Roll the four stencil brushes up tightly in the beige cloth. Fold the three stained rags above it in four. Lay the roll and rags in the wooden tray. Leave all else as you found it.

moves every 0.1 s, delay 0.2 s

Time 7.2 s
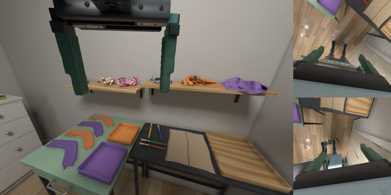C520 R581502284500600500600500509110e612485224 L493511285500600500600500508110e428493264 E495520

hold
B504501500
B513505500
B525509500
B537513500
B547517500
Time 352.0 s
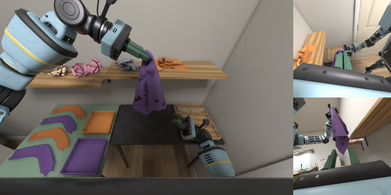C542 R535603327421443523528499596035e583627238 L504528331588547493475533409002e398541300 E500542

R504497497502503507500 L505490500
R503497497502503507500 L506491499
R501496498502503507500e491502496 L507492499
R501494498502503508500e493501497 L507492500
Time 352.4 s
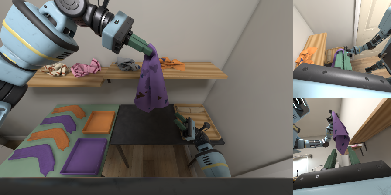C542 R537602326428435524532500595035e580628236 L506524331588547493475533409002e400539301 E500542

R500494498502503507500e492501498 L508493500
R499494499503503507500e489501499 L509495499
R498493499503502507500 L510497499
R497492499503502506500 L510497499
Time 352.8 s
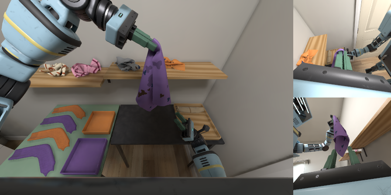C542 R537600325436427525536500593035e576629235 L510521330588547493475533409002e403536302 E500542

R496491499503502506500 L511497499
R496491499503503507500 L512498498e506494502
R496491499503503507500 L512498499
R496491499503502507500 L511499499
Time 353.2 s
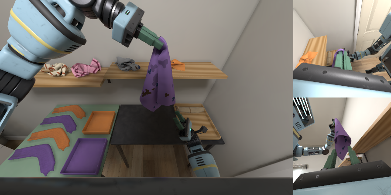C542 R536596325445420523539500592035e570630236 L514520330588547493475533409002e407535303 E500542

R496490499503502507500 L512497498
R495492499503502507500 L512498499
R495492498503502507500 L512499499
R496491499503503506500 L512499499
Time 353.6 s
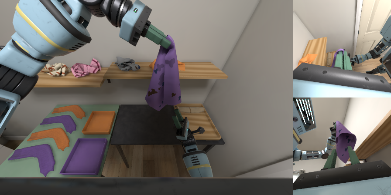C542 R534592324454414521543500590035e563630236 L519519329588547493475533409002e410533304 E500542

R496491499503503506500e489498503 L511499499
R496492499503502507500e492498503 L511499498
R496493499503501506500e493499503 L510499499
R497495499502501504500e493500502 L508500500
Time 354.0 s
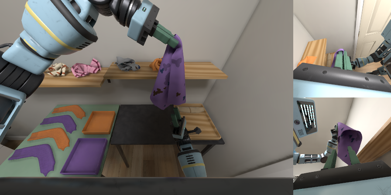C542 R532588324464409519546500589035e557630237 L524518329588547493475533409002e414532305 E500542

R498496500501501502500e495499501 L505498499
Re498499500
R500500500
hold
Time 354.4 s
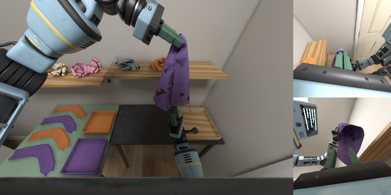C542 R531586324469406517547500588035e555629238 L527518328588547493475533409002e417531306 E500542

hold
hold
hold
hold
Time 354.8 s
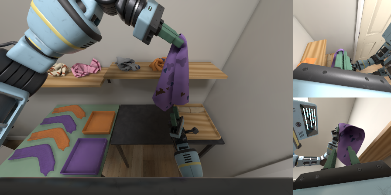C542 R531586324469406517547500588035e555629238 L527518328588547493475533409002e417531306 E500542

hold
hold
hold
hold
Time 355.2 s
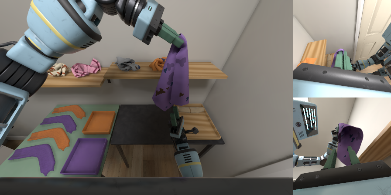C542 R531586324469406517547500588035e555629238 L527518328588547493475533409002e417531306 E500542

hold
hold
hold
hold
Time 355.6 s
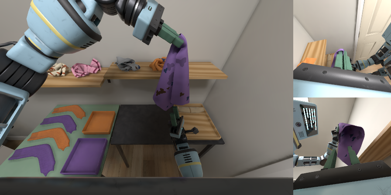C542 R531586324469406517547500588035e555629238 L527518328588547493475533409002e417531306 E500542

hold
hold
hold
hold
